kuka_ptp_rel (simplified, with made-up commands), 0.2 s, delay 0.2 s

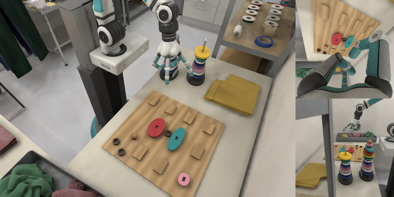R joints 2 -12 131 -9 48 36, 451 -43 301, 21 -13 -97, 82 -52 25, 140, tips 0 28 100, 26 -8 108, 60 83 140, -60 83 140, -26 -8 108. Torso joints 690. Base. Camera 719 -626 842, -37 54 -76, 83 56 0

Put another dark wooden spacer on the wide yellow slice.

PTP_REL {A1 8.33, A2 1.10, A3 1.43, A4 4.81, A5 -4.43, A6 -15.38}
GRIP(139.5)
